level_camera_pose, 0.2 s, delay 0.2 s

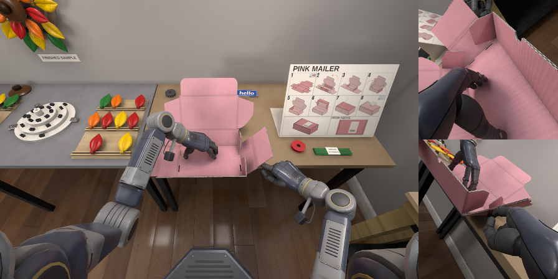R 219 615 304, -28 88 38, -54 -48 70, 0, tips 33 78 94, 29 110 122, 5 40 64, -9 38 59, -22 38 54. L -37 618 392, 1 100 8, -100 1 -4, 96, tips 16 9 123, 21 -106 124, 3 -106 125, -13 -106 122, -28 -104 102. Base. Head 0 52. Camera 1433, 0 79 61, 100 0 0
R555654326472588538446452570000t500500500i500500500m500500500r500500500l500500500 L491654348501600508400501496096t500500500i500500500m500500500r500500500l500500500 B500500500 E500500

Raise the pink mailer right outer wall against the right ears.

R550648331470593522426463556000i500502499 L490656348500600507400500497095t499499500m502503502
